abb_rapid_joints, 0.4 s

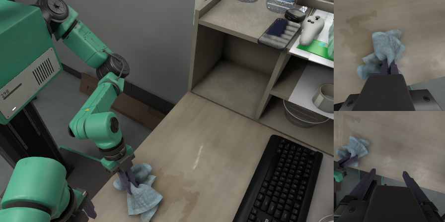R joints 88 65 -77 89 -91 101 -157, 448 -278 182, 0 0 -100, 0 -100 0, 80. L joints 43 10 -73 101 27 -87 57, 456 -89 25, 34 -18 -92, -35 -93 6, 6. Torso joints 684. Camera 669 -357 739, -24 62 -75, 93 37 0
T_ROB_R: MoveAbsJ [88.2,65.1,-77.3,88.5,-91.1,101.1,-156.6], vmax, fine, tool0;
T_ROB_R: g_MoveTo 80.0;
T_ROB_L: MoveAbsJ [43.1,9.8,-73.2,100.7,27.3,-87.1,57.1], vmax, fine, tool0;
T_ROB_L: g_MoveTo 6.3;
Set_torso [684.1];

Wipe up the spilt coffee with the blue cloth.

T_ROB_R: MoveAbsJ [88.3,65.0,-77.3,88.4,-91.1,101.1,-156.7], vmax, fine, tool0;
T_ROB_L: MoveAbsJ [39.2,22.8,-68.2,111.4,29.6,-86.2,52.7], vmax, fine, tool0;
T_ROB_L: g_MoveTo 5.6;
